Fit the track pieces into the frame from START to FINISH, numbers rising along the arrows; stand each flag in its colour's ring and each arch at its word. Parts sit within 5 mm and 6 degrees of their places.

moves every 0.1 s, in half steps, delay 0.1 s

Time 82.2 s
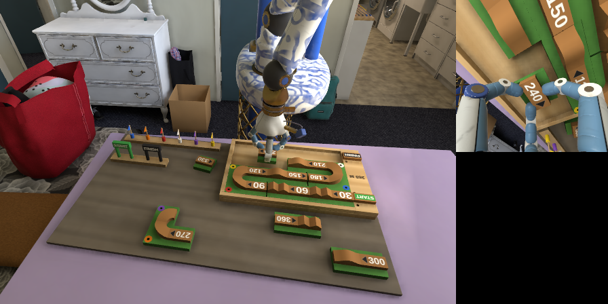C540 R535640414500600500407500463032t500476631i523513631m480509630e563504434

hold
hold
hold
R499502498
R501506497m505502498
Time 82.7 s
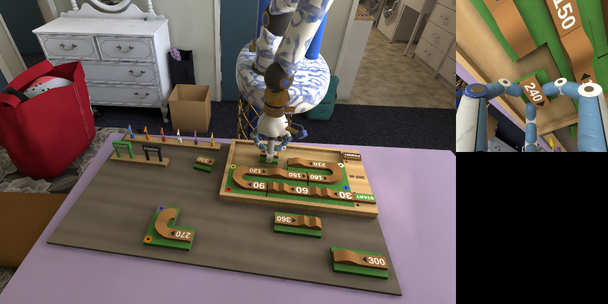C540 R536641414500600500407501463032t500476631i523513631m480509630e563504433

R501510497e506510492
R499510498e503510491
R500510500i493495496
R500506500
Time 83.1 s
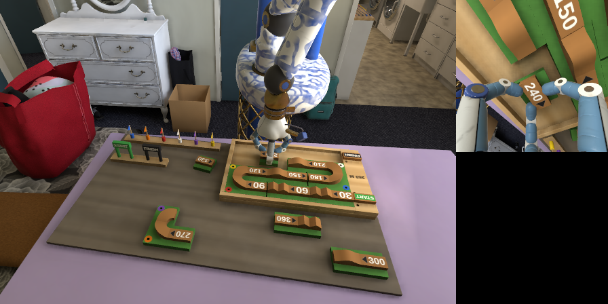C540 R536643414501600500407501463032t500477631i523513631m481509630e563506431

hold
Rm504502499
hold
Rt500501500i494497497m503501499
Ri498499499m501500500
Rt500499500i501500500m499500500
R500498500t500498500i501500500m499501500
Rt500497500i501501500m498501500
